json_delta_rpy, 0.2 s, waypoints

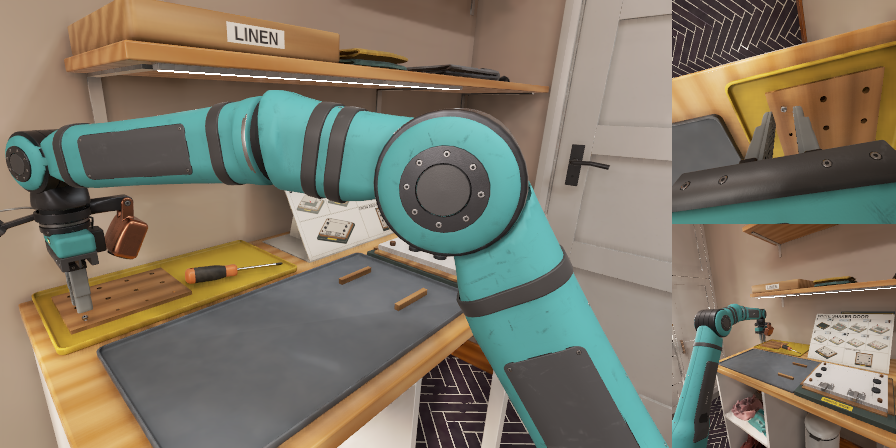R 526 722 47, 0 0 -100, 83 55 0, 24. Base. Camera -92 430 352, 94 -18 -30, -19 -98 1

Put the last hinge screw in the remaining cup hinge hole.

{"arm": {"position": {"x": -0.5, "y": -0.6, "z": -7.9}}, "base": {"forward": 0.1, "left": -0.1, "turn_left": 0.0}}
